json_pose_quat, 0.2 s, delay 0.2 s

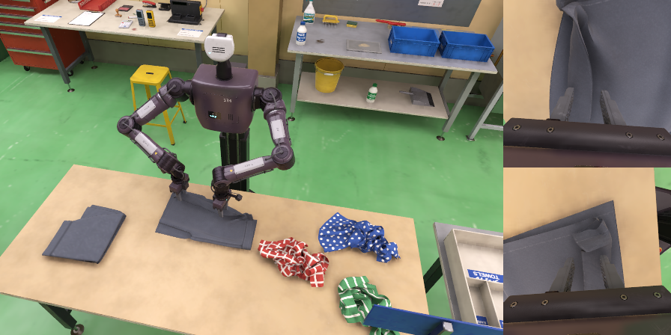R 352 -179 841, 0 0 -100, -97 23 0, 39. L 411 56 841, 0 0 -100, 97 -23 0, 40. Base. Camera 1396 371 2217, -69 -12 -72, -19 98 1
{"right": {"position": [0.352, -0.179, 0.841], "rotation": [0.000, -0.619, 0.786, 0.001], "gripper": 0.039}, "left": {"position": [0.411, 0.056, 0.841], "rotation": [0.000, 0.784, 0.620, 0.000], "gripper": 0.040}, "base": [0.000, 0.000, 0.000]}

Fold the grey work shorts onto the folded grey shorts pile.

{"right": {"position": [0.352, -0.179, 0.836], "rotation": [0.001, -0.619, 0.786, 0.001]}, "left": {"position": [0.411, 0.057, 0.836], "rotation": [0.001, 0.784, 0.621, 0.000]}}
